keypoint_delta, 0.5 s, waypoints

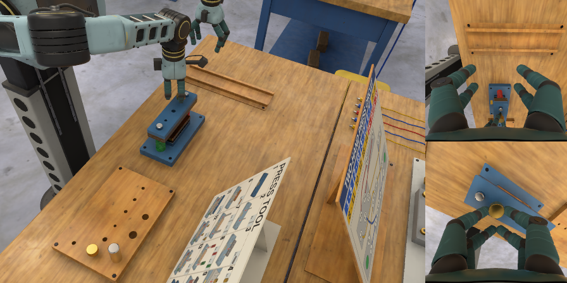R -64 663 769, 0 100 -1, 12 -1 -99, 20, tips 19 -18 131, 19 19 131, -19 7 127, -19 -7 127. L 29 611 975, 0 100 0, 91 0 -42, 66, tips 19 41 131, 19 -41 131, -19 -41 131, -19 41 131. Camera 803, 5 74 67, 100 -7 0

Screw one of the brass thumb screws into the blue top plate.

R513501519528499470470500533t500509497i500485495m500499499r500502499 L500500500505500499496500502t500501500i500500500m500500500r500500500
